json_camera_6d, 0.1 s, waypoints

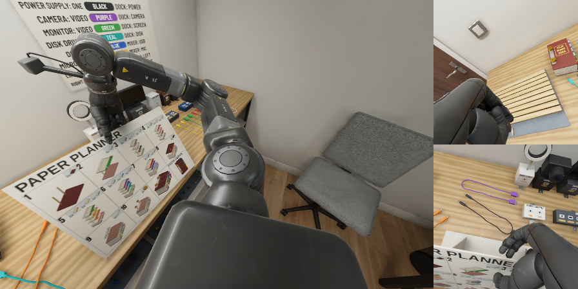R -324 -17 433, 9 97 23, -62 -12 77, 31, tips 14 24 124, 24 70 125, 6 70 126, -10 40 66, -21 40 57. L -488 295 -34, -5 72 70, 97 19 -12, 0, tips 21 -44 80, 17 -48 125, 6 -44 75, -10 -40 66, -22 -39 60. Base. Head -77 44. Camera 559, 5 -71 -70
{"right": {"position": [-0.324, -0.017, 0.433], "rotation": [-0.779, 0.212, -0.590, -0.620, -0.124, 0.775], "gripper": 0.031, "thumb": [0.014, 0.024, 0.124], "index": [0.024, 0.070, 0.125], "middle": [0.006, 0.070, 0.126], "ring": [-0.010, 0.040, 0.066], "little": [-0.021, 0.040, 0.057]}, "left": {"position": [-0.488, 0.295, -0.034], "rotation": [0.217, -0.674, 0.706, 0.975, 0.185, -0.123], "gripper": 0.000, "thumb": [0.021, -0.044, 0.080], "index": [0.017, -0.048, 0.125], "middle": [0.006, -0.044, 0.075], "ring": [-0.010, -0.040, 0.066], "little": [-0.022, -0.039, 0.060]}, "base": [0.000, 0.000, 0.000], "head": [-1.346, 0.763]}

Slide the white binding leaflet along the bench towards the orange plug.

{"right": {"position": [-0.324, -0.020, 0.433], "rotation": [-0.780, 0.210, -0.590, -0.620, -0.122, 0.775], "gripper": 0.030, "thumb": [0.014, 0.024, 0.124], "index": [0.024, 0.069, 0.125], "middle": [0.006, 0.071, 0.126], "ring": [-0.010, 0.041, 0.070], "little": [-0.022, 0.040, 0.059]}, "left": {"position": [-0.488, 0.294, -0.033], "rotation": [0.222, -0.671, 0.708, 0.974, 0.189, -0.126], "gripper": 0.000, "thumb": [0.021, -0.044, 0.080], "index": [0.017, -0.048, 0.125], "middle": [0.006, -0.043, 0.075], "ring": [-0.010, -0.040, 0.068], "little": [-0.022, -0.039, 0.059]}, "base": [0.000, -0.001, 0.000], "head": [-1.342, 0.763]}
